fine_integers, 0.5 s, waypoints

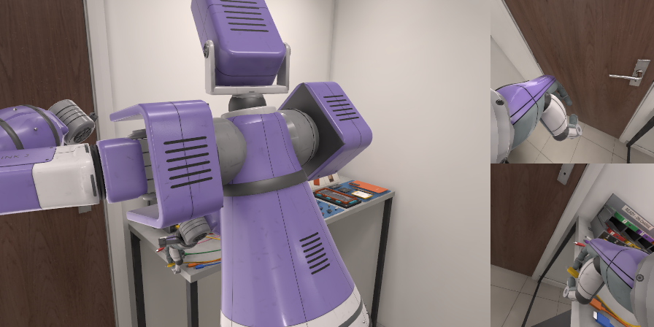R 393 -15 838, 10 3 -99, 97 -20 9, 9, tips 18 30 106, 18 64 107, 6 43 74, -10 40 66. L 420 261 1132, 24 -25 -94, -71 -71 0, 12, tips 18 -28 106, 18 -66 108, 6 -44 74, -10 -40 66. Base. Camera -469 435 1428, 74 -62 -27, -64 -77 1
39258,-1484,83803,24013,19588,1579,886,1765,2975,10604,1798,6395,10724,624,4328,7385,-1002,4011,6630,41968,26138,113239,27384,-11373,4857,1206,1769,-2769,10604,1751,-6592,10808,644,-4359,7394,-1014,-3992,6569,0,0,0

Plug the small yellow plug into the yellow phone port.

38554,-1158,83564,25203,17895,854,903,1768,2958,10606,1720,6434,10829,616,4319,7320,-1000,4011,6640,41967,26154,113234,27380,-11371,4859,1252,1782,-2733,10668,1752,-6610,10744,641,-4384,7405,-1012,-3992,6579,0,-3,0
